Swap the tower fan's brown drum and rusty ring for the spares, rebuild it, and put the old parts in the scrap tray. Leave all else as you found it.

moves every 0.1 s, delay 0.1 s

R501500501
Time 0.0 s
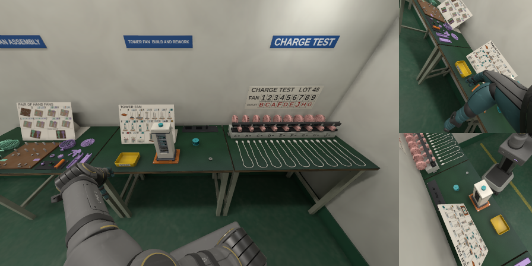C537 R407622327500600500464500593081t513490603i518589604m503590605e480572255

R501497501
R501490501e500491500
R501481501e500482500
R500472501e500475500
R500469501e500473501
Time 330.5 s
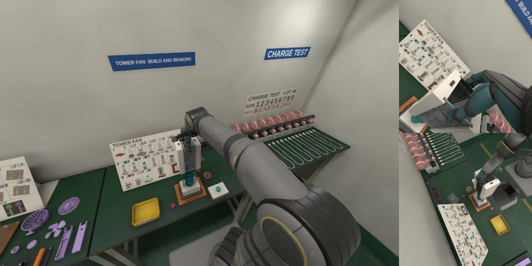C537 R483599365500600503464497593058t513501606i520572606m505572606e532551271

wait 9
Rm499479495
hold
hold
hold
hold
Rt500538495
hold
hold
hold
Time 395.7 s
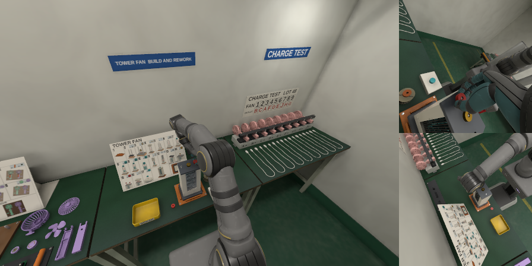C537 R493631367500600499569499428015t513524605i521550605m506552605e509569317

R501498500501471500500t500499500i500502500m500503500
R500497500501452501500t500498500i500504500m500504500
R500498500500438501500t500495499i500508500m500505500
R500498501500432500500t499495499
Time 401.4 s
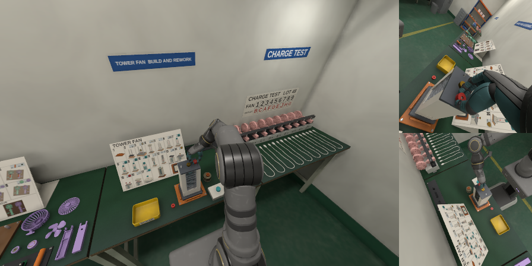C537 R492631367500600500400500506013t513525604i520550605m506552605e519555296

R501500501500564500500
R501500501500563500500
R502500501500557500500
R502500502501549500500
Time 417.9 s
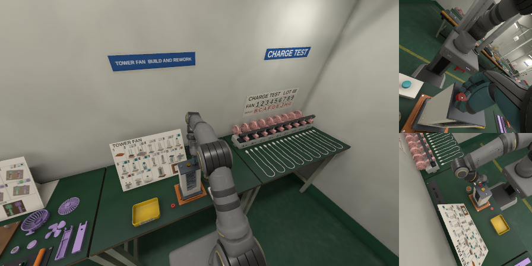C537 R493631367500600500499500400017t513524605i520553605m505554606e508571319

Rm500500499
Rt500507499i499498499m500496499
Rt501512497i499496498m500494498
Rt500510497
R500500500500505500500t500510497m500494497
R500500500500511500500m500494498
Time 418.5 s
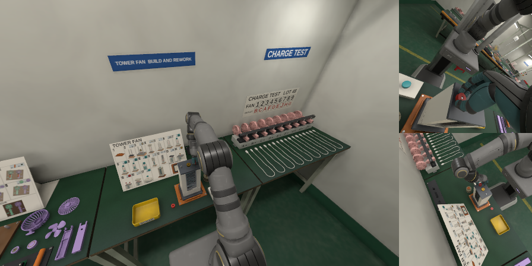C537 R493631367500600500499500400014t513525604i520550605m505552605e508571319

R500500500500528500500
R500500500500545500500
R500500500500558500500
R500499501500563500500
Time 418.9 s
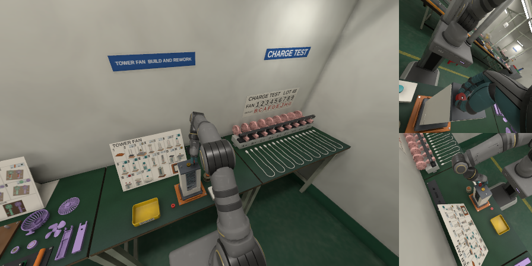C537 R492631367500600500463500407014t513525604i520550605m506552605e512568316

R500499501500564500500
R500499501500564501500t501509498
R500500501500565501500t501510497m499493497
R500500501500565501500t501512497i499495499m499492497
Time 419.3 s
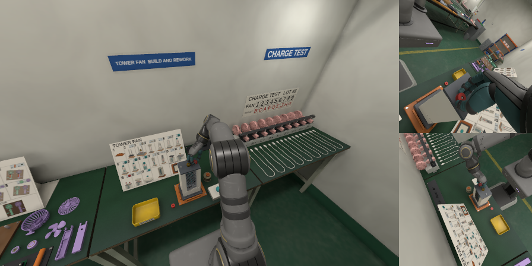C537 R492631367501600500413500451014t513525604i520550605m506553606e516561308

R500500502500564500500t501513496i499494498
R500500502500564500500t501514496
R501500502500564500500
R502500501500563500500m500492497
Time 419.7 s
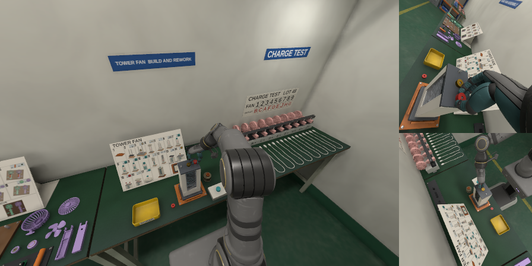C537 R492631367500600500404500526013t513525604i521550605m505552605e520553292

R502500501500556500500
R501500502501548500500
R501500502501541500500
R501500501501539500500
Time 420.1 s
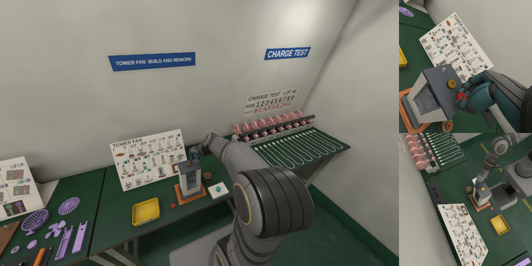C537 R492631367500600499448501585013t513526604i521550605m506553606e524551277

R501500501500538500500
R501500502500538500500
R501500502500539499500
R502500502500547499500
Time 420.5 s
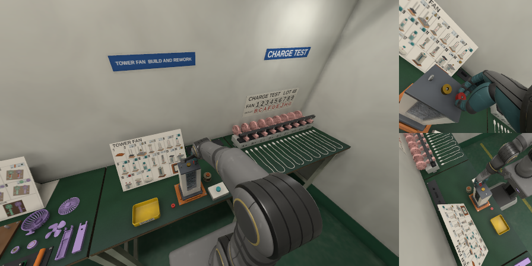C537 R492631367499600499491501600013t513526604i521550605m506553606e522551275

R502500502500556499500
R502500502501563500500
R502499502501565499500
R502500501501565499500
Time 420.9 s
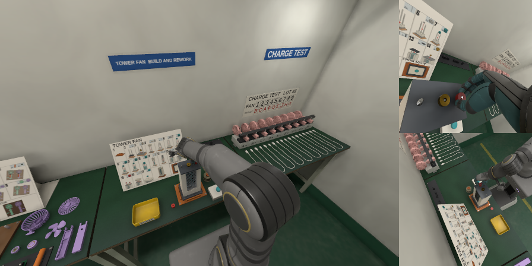C537 R492631367499600499553501585013t513525604i521550605m506552606e518552285

R502500501500563499500
R502500500500546499500
hold
Rt503514496i499496499m499491496
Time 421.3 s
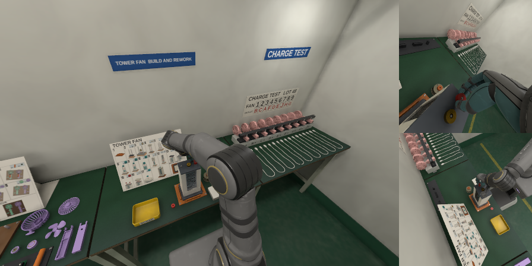C537 R493631367500600500593500538013t512525604i521549605m506552606e514556297

hold
hold
R501500500500513501500
R501500500500525501500
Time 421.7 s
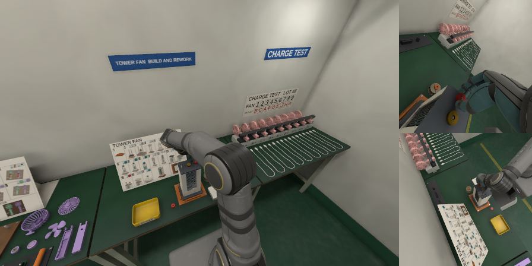C537 R493631367500600500595499530013t512525604i521549605m505552605e513557299

R502500500499529500500t504514496
R502500500499525500500
R501500500499516500500
hold
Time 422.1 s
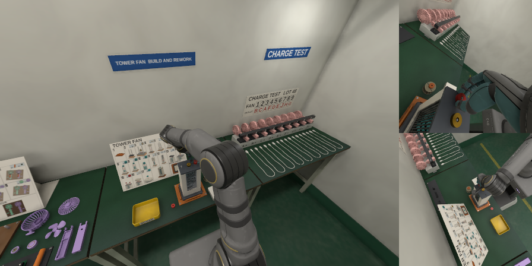C537 R493631367500600500600500500013t512525604i521549605m505552605e511560305

hold
Rt505515496
hold
R502500500500502500500
R502500500500513500500
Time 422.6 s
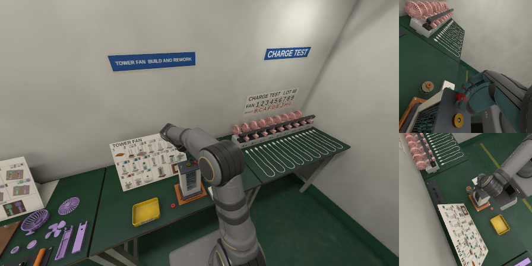C537 R493631367500600500600500496013t511525605i521549605m505552605e510561305

R502500500500524500500
R501500500500528500500t506515495
R501500500500524500500
R501500500500516500500
